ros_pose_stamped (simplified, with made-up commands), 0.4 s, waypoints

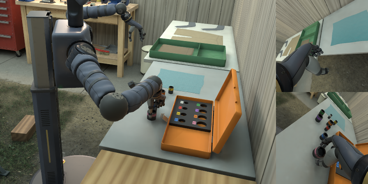R 399 -197 37, 0 0 -100, 43 90 0, 57, tips 15 11 124, 24 83 126, 6 83 125, -10 40 66, -22 39 60. L 436 468 205, 0 0 -100, -100 -6 0, 60, tips 15 -9 124, 21 -84 126, 4 -85 125, -12 -85 122, -28 -87 109. Base. Camera 73 -1357 726, 19 88 -44, 98 -19 5
right_pose: {position: {x: 0.3987, y: -0.1967, z: 0.0369}, orientation: {x: 0.222, y: 0.975, z: -0.002, w: 0.002}}
right_gripper: {position: 0.0565}
right_thumb: {thumb_x: 0.0150, thumb_y: 0.0113, thumb_z: 0.1242}
right_index: {index_x: 0.0236, index_y: 0.0829, index_z: 0.1257}
right_middle: {middle_x: 0.0060, middle_y: 0.0826, middle_z: 0.1252}
right_ring: {ring_x: -0.0101, ring_y: 0.0404, ring_z: 0.0658}
right_little: {little_x: -0.0216, little_y: 0.0394, little_z: 0.0595}
left_pose: {position: {x: 0.4355, y: 0.4684, z: 0.2048}, orientation: {x: 0.727, y: -0.687, z: 0.003, w: 0.000}}
left_gripper: {position: 0.0600}
left_thumb: {thumb_x: 0.0152, thumb_y: -0.0094, thumb_z: 0.1244}
left_index: {index_x: 0.0209, index_y: -0.0842, index_z: 0.1256}
left_middle: {middle_x: 0.0041, middle_y: -0.0847, middle_z: 0.1254}
left_ring: {ring_x: -0.0124, ring_y: -0.0850, ring_z: 0.1216}
left_little: {little_x: -0.0277, little_y: -0.0867, little_z: 0.1090}
base: {forward: 0.0000, left: 0.0000, turn_left: 0.000}

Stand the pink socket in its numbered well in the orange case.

right_pose: {position: {x: 0.3988, y: -0.1967, z: 0.0374}, orientation: {x: 0.222, y: 0.975, z: -0.001, w: 0.002}}
right_gripper: {position: 0.0244}
right_thumb: {thumb_x: 0.0150, thumb_y: 0.0258, thumb_z: 0.1243}
right_index: {index_x: 0.0236, index_y: 0.0675, index_z: 0.1258}
right_middle: {middle_x: 0.0059, middle_y: 0.0673, middle_z: 0.1253}
right_ring: {ring_x: -0.0102, ring_y: 0.0405, ring_z: 0.0660}
right_little: {little_x: -0.0211, little_y: 0.0397, little_z: 0.0588}
left_pose: {position: {x: 0.4355, y: 0.4684, z: 0.2048}, orientation: {x: 0.727, y: -0.687, z: 0.003, w: 0.001}}
left_gripper: {position: 0.0602}
left_thumb: {thumb_x: 0.0154, thumb_y: -0.0091, thumb_z: 0.1245}
left_index: {index_x: 0.0209, index_y: -0.0839, index_z: 0.1256}
left_middle: {middle_x: 0.0041, middle_y: -0.0842, middle_z: 0.1254}
left_ring: {ring_x: -0.0124, ring_y: -0.0854, ring_z: 0.1216}
left_little: {little_x: -0.0274, little_y: -0.0865, little_z: 0.1095}
base: {forward: -0.0002, left: 0.0000, turn_left: 0.000}
